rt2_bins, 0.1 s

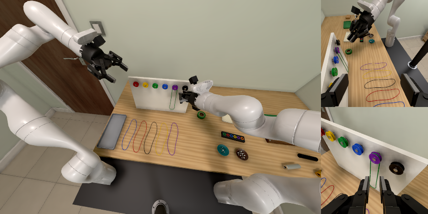R 434 -64 303, 74 43 -52, 53 -85 5, 18. L 389 232 431, -21 -83 -52, -97 24 2, 85. Camera 19 9 700, 62 8 -78, 12 -99 0

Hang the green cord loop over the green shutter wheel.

0 132 135 122 130 128 118 202 128 128 128 128 128 128 0
